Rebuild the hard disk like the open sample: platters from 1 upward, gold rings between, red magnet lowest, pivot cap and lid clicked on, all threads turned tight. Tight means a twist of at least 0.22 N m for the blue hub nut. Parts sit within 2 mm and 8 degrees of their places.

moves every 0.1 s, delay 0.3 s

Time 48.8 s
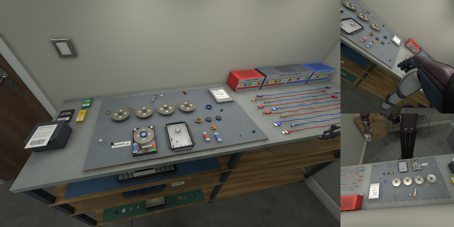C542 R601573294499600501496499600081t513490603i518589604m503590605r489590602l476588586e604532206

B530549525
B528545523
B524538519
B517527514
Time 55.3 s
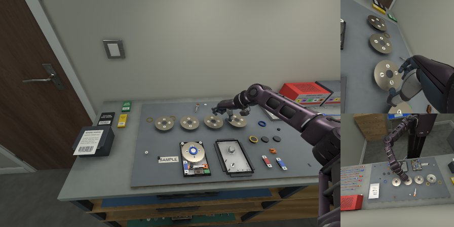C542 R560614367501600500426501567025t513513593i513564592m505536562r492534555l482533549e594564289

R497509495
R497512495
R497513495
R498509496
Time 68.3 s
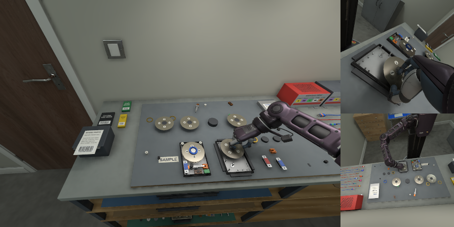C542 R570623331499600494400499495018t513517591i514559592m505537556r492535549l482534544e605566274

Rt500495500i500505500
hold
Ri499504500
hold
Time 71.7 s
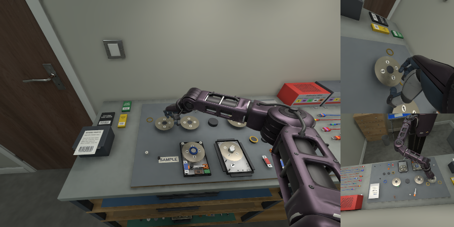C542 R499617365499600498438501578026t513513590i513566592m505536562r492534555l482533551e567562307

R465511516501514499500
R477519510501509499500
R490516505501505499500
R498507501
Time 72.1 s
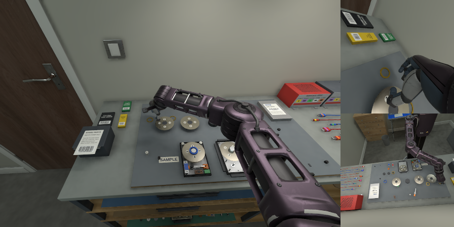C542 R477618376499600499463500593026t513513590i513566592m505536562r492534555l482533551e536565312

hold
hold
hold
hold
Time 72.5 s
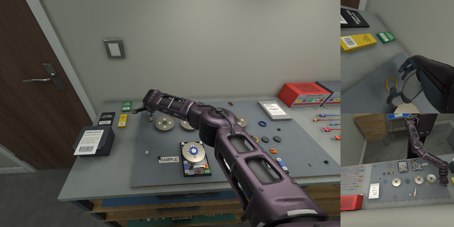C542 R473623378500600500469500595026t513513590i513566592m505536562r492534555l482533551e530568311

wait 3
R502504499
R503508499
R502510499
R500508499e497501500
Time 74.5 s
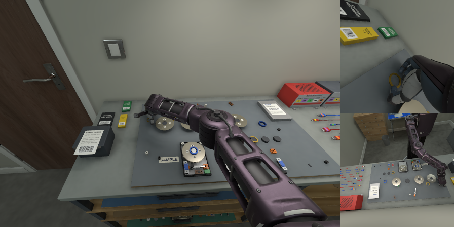C542 R474628378500600500469500595020t513516590i514562591m505536562r492534555l482533551e530569310

Rt500503500i500496500
Rt500502500i500500501
Ri500498500l500500499
Rt500503499i500496499m500500498r500500498l500500498
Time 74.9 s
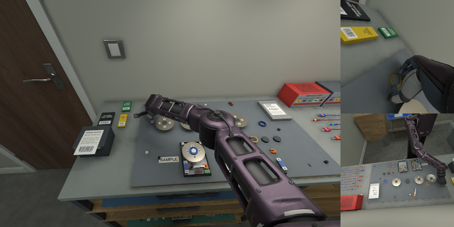C542 R474628378500600500469500595017t514518591i514559591m505536562r492534555l482533551e530570311

Ri501496499m500500497
R500498499t501504499i501495499r500500497l501500498
R501489498i501494499m500500497l501500498
R505480496500501500500t501505498i501493498m500500497r500500498
R519478489500504500500t500507498i501492497r500500498l500500498
R534482482500506500500
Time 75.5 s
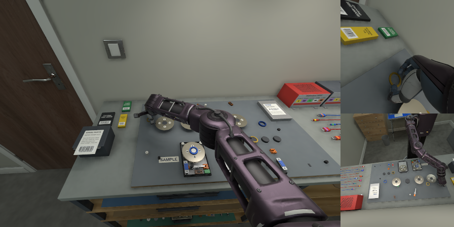C542 R475626377500600500469500595017t514518591i514559592m505536559r492534553l482533548e531568311

R545489476500507500500t500508498m500500497r500500498l500500498
R549496473500508500500e554493494
R550499472499509500500r500500498l500501498e553495489
R550500472499509500500e551495485
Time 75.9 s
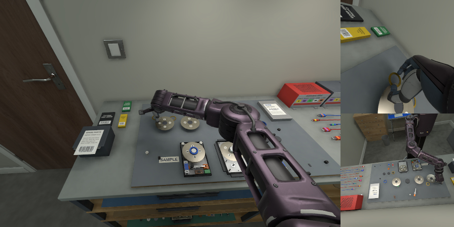C542 R485619372500600500475500597017t514518591i514559592m505536557r492534551l482533546e543565312

R550500472499508499500m500501499r500501498l500501498
R550500472499508499500
R551500472499509500500
R551500472500509500500
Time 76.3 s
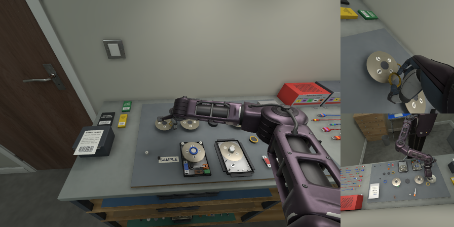C542 R509619359500600500489500599017t514518591i514559592m505536554r492534548l482534544e571562305

R551500472500508499500m500501499r499501499l500501500
R550500472499508499500e538496466
R549500473499509500500e535493464
R549500474499509500500
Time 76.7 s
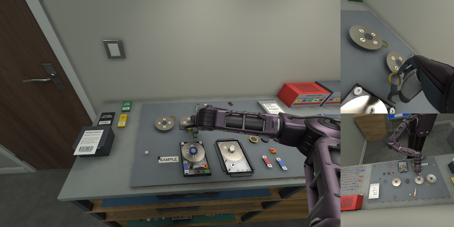C542 R531619347500600501502499600017t514518591i514559592m505537553r492535547l482535543e590562292

R548500474499508499500
R543501476500507499500
R532505482500506500500
R520508488499504500500
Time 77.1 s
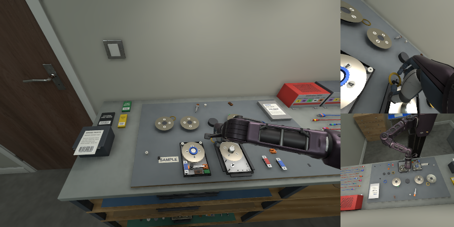C542 R553619336500600500515500599018t514518591i514559592m505538553r491535547l482535543e605560276

R510506494
hold
hold
hold
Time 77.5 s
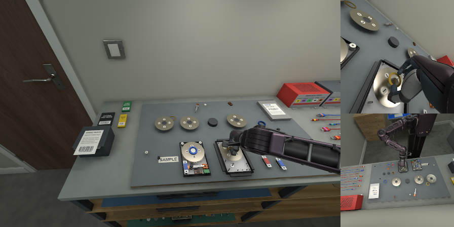C542 R563622330500600500521500598018t514518591i514559592m505538553r491535547l482535543e610560266

hold
hold
R498500501
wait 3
R500499499501500501500
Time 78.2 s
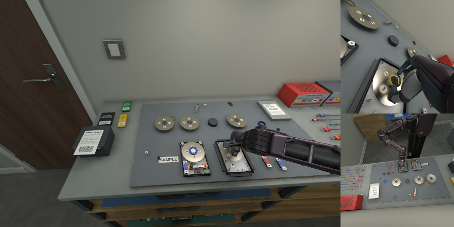C542 R563622330500600499521501598018t514518591i514559592m505538553r491535547l482535543e609560267

R502499498502500504500
R503499498502500505500
hold
R499500500500500501500
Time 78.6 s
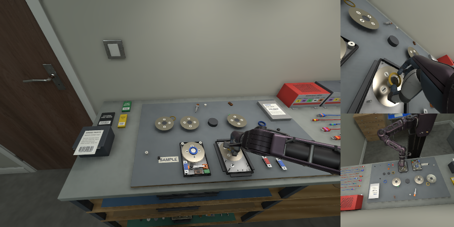C542 R563622330498600500521500598018t514518591i514559592m505538553r491535547l482535543e610560266

R499501500
R499502500
R499503499
R499504499
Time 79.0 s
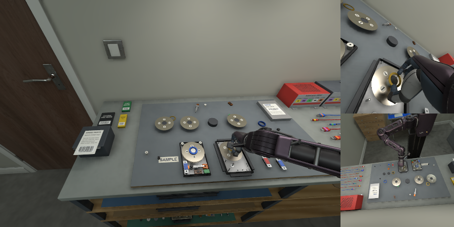C542 R564622330494600501521500598018t514518591i514559592m505538553r491535547l482535543e611559263

R499505500
R499505500
R499504500
R499504500
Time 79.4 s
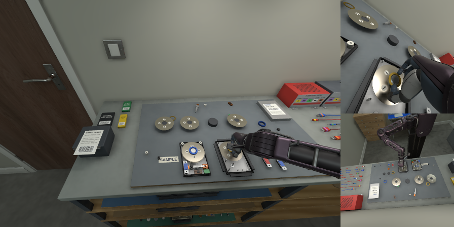C542 R564624330494600501521500598018t514518591i514559592m505538553r491535547l482535543e611560264

R499504500
R499503499
hold
hold
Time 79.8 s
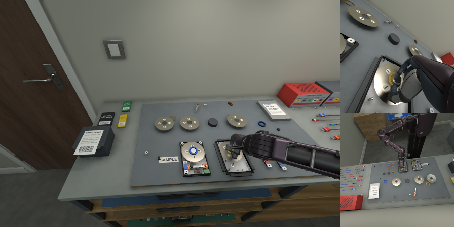C542 R564626330494600501521500598018t514518591i514559592m505538553r491535547l482535543e610561264

hold
R499499500t500504499i501496499
Rt500500499i500499500
R499498500t500498500i500502500
R499496500t499495501i499505500
R498489500t499493500i499508499m500499502r500500501l500500501
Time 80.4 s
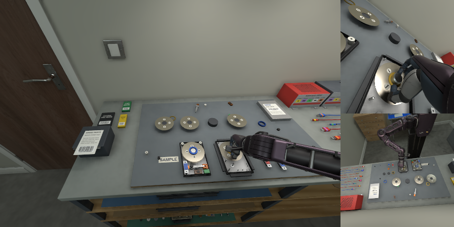C542 R564626330494600501521500598018t514518591i514559592m505538553r491535547l482535543e610561264

R495481502500499500500t499496500m500500505r500499505l500498504
R482479508500494499500t500498499m500500505r500499504l500499503
R467482515500489499500t500500499i500501500m500500505l501498505e489496525
R457490520500486499500m500499504r500498503e483498534
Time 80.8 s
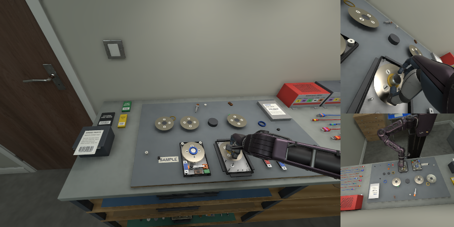C542 R563623330494600501521500598026t513513592i513564592m505538554r491535547l481535543e610560264

R452497523500484499500m500499504e477499539
R450500523500483499500
R450500523501483499500m500500502r500500501l500500501
R449499523501484499500r500501501
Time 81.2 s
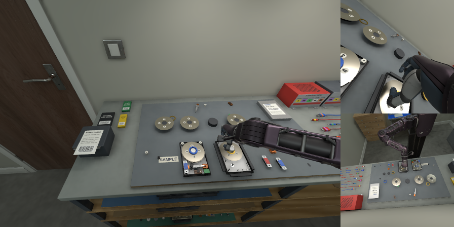C542 R549617337495600500504500600027t513512590i513566591m505537560r491533552l482533549e603559278

R450499522501484499500
R451499522501483499500r500501501
R450499523501483499500e461498529
R451499522501484499500r500500501e459496527
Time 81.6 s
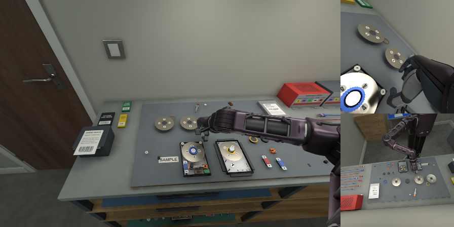C542 R530617346497600500482500598027t513512590i513566591m505537562r492533554l482533550e593560290

R454500521501485499500r500500501
R463503517501488499500
R473506511500491500500
R486505505500495500500
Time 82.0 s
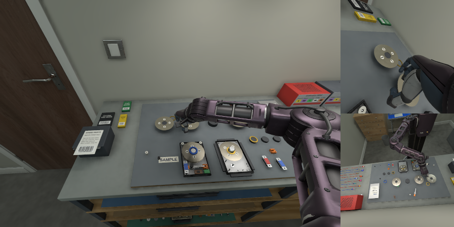C542 R509617356499600500458500591027t513512590i513566591m505537562r492534555l482533550e577559302

R496502501501499500500
hold
hold
hold
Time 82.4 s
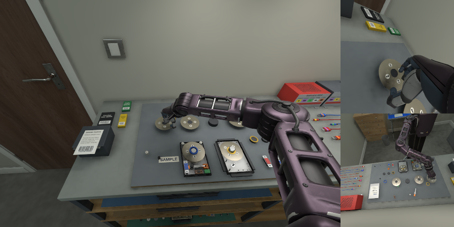C542 R497618362500600500445500584027t513512590i513566591m505537562r492533556l482533550e566560307

hold
hold
R500499498
hold
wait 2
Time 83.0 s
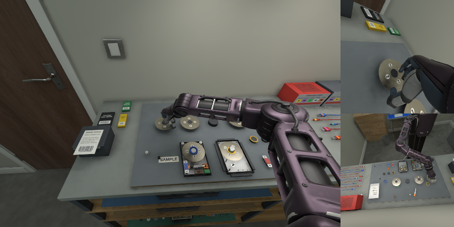C542 R497619362500600500446500584027t513512590i513566591m505537562r492533556l482533550e566560307

R498504499
R498508498
R498510498
R499509499
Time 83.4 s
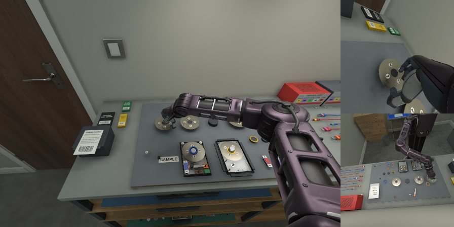C542 R497619362500600500446500584027t513512590i513566591m505537562r492533556l482533550e566560308

R499506499
R499503499
hold
R499501499
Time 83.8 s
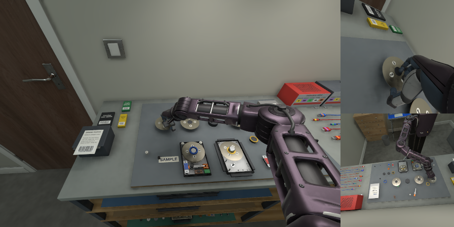C542 R497623362500600500446500584027t513512590i513566591m505537562r492533556l482533550e565563307

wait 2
Rt501504500i501495501
hold
Rt501504500
Rt500503500i500495500
Rt500502500i500495500
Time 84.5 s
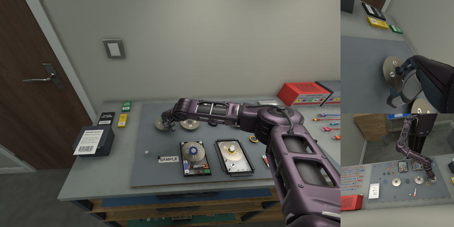C542 R497623362500600500446499584025t513514590i514565591m505537562r492533556l482533550e565563308

Ri500495500
Rt500502500i500495500
Rt500500499i500499500
Rt500503499i500498499m500500499r500500499l500500499
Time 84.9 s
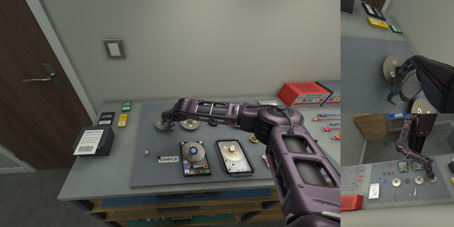C542 R497623362500600500446500584018t514517590i514559591m505537562r492533556l482533550e565563308

Rt501506498i501495498m500500497r500500497l501500498
hold
Rt500507498i501493498m500500497l501500498
R500498499m500500497r500500498l501500498
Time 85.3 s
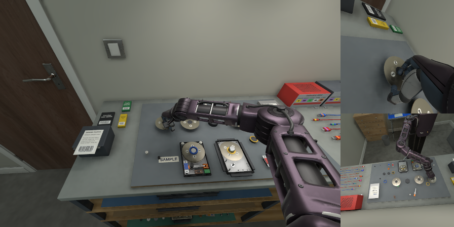C542 R497623362500600500446500584018t514517590i514558591m505537562r492533555l482533550e565563308

R502491498500499500500r500500498
R506484496500497500500i501492498m500500497r500500498l500500498
R519485490500494500500
R532491484500490500500m500500498r500500498l500500498e534489485
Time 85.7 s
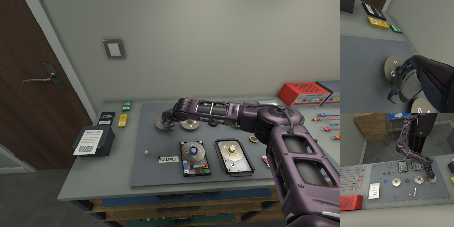C542 R497623362500600500446500584017t514518591i514559591m505537558r492533552l483533547e566562307

R542496481500487500500m500500498r500500498
R546498480500486500500
R547500478500485499500
R547500478500485499500m500501498r500501499l500501499
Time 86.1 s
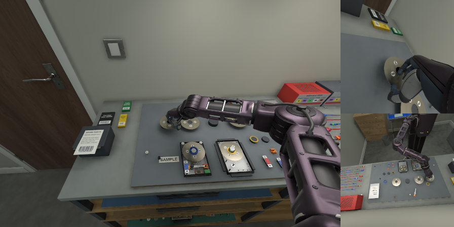C542 R508618357500600500437500577017t514518591i514559592m505537555r492533550l482533545e579559301

R546499478499485500500
R547499478499485500500
R547500478500485500500
R547500478500485500500r500501499l500501499
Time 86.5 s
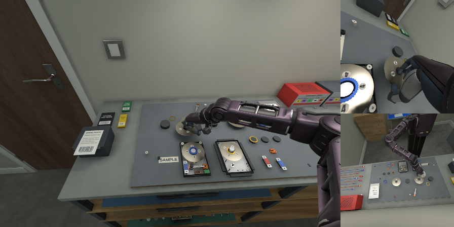C542 R525619349500600501423500564017t514519591i514559592m505537554r492533549l482533544e592558292

R547500479499485500500
R547500479499485499500
R544500480500486499500
R538500483500488500500t500506498i502492496r499501499
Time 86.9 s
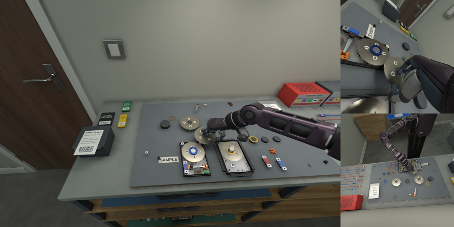C542 R549619338500600500410499543017t514519591i514559592m505538552r492534548l482534543e605559274

R528506487500491500500
R518511492500494499500
R508508496500497499500
hold
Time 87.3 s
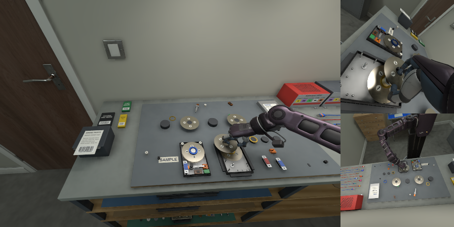C542 R567619331499600500403499525017t514518591i514559592m505538552r492535547l482535543e610560266

hold
hold
hold
hold
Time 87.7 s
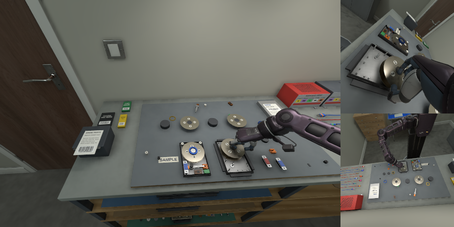C542 R570622329500600500402500521017t514518591i515559592m505538552r491536547l482535543e610560265

R498500499
R497500499
R497501499
R498501499
hold
R499501499
R499502500e500496501
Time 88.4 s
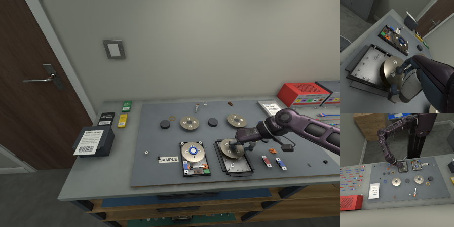C542 R570622329500600500402500521017t514518591i515559592m505538552r491536547l482535543e610560265

R499502500e499498503
R499499499e500502500
R499499499e500502500
hold
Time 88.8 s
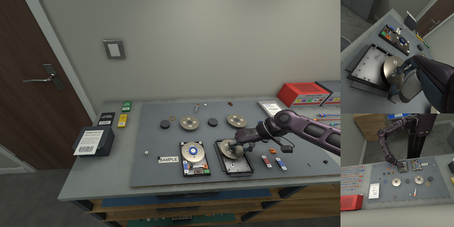C542 R570623329500600501402500521017t514518591i515558591m505538552r491536547l482535543e610560266

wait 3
Rt500506498i500494498r500501500
Rt500502499i500497499
Rt500499500i500501500r500499500
Rt499497500i500503500r500499500
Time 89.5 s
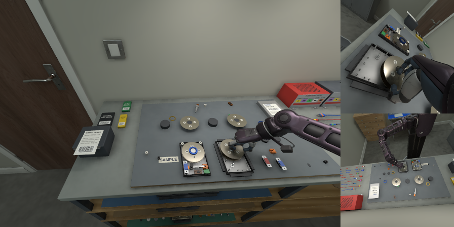C542 R570623329500600500402500521017t514518591i515558591m505538552r491536547l482535543e610560266

Rt499494501i500505500
Rt499496500i499506500m500499502r500500501l500500501
hold
hold
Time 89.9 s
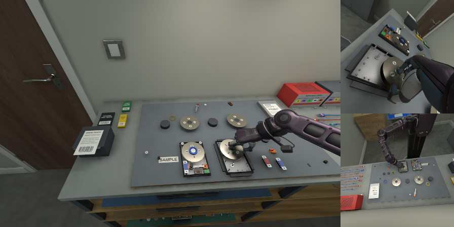C542 R570623329500600500402500521019t514517591i515559591m505538552r491535547l482535543e610560266

Ri500502500m500500501r500500501
R499498500
R499494500l500499501
R499492499i500499500m500500502r500500502l501498502
R500491499m500500505r500500503l500499502
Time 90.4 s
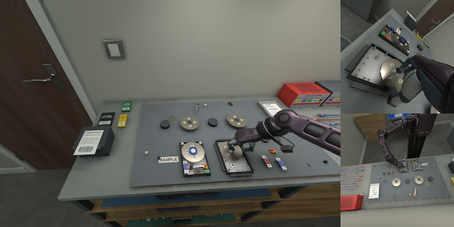C542 R570623329500600500402500521025t513513591i514565591m505537554r491535548l481535543e610560266

R500494500m500500505r500500503l501498503
R499497500499500500500i499500500m500500505r500500503l501500504
Rt500500499r500500503
R499500499m500500502r500500502
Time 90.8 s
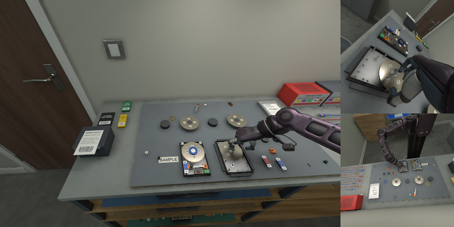C542 R570619329500600501402500521025t513513591i514565591m505537558r492535551l482533545e610559265

R499500499t500499499i500502500r500500502l500500502
R494496503500502500500t500499500m500500501
R488492508500504500500i500501500r500499501
R478493516500507500500
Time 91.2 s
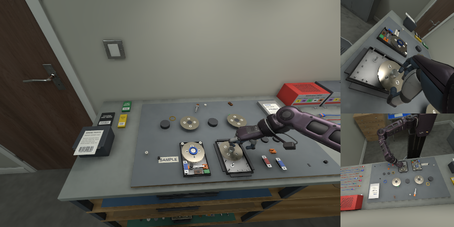C542 R570619329500600500402500521025t513513590i513565591m505537562r492535554l482533549e610559265

R468497523500510500500
R462499528501512500500
R458499530501513500500r500500501
R457499531500514500500e478498533
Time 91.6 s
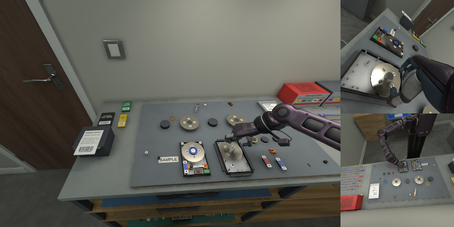C542 R565617333500600499404500527026t513513591i513566591m505537562r492534555l482533550e608559269

R457499531500514500500e475496534
R457500532501515500500
R457500531501515500500
R457499531501514500500
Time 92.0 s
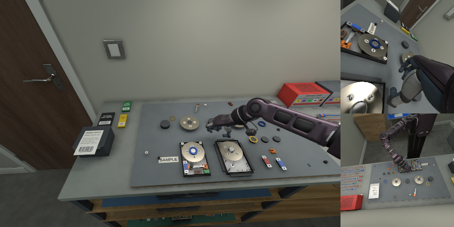C542 R545617347500600499412500547026t513513591i513566591m505537562r492534556l482533550e598559285

R457499532501514499500
R458499531501514499500
R457499531501515500500e456496526
R459502530501514500500e453497523
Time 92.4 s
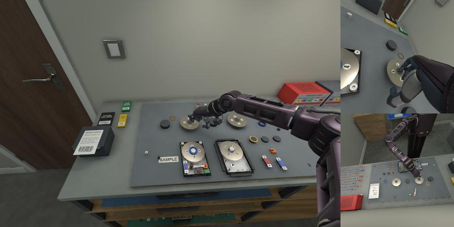C542 R527617361500600499424500565026t513513591i513566591m505537562r492534556l482533550e583558298

R461504529501513500500
R470512522501510500500
R481519513501507500500
R492516505
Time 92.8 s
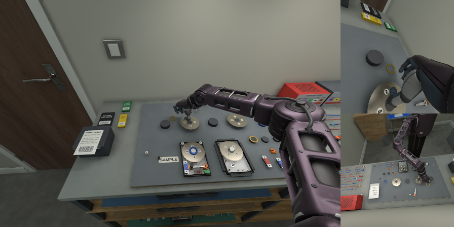C542 R510618375500600500439500579026t513513591i513566591m505537562r492534556l482533550e564558308

R498506501
hold
R499499499500500499500
hold
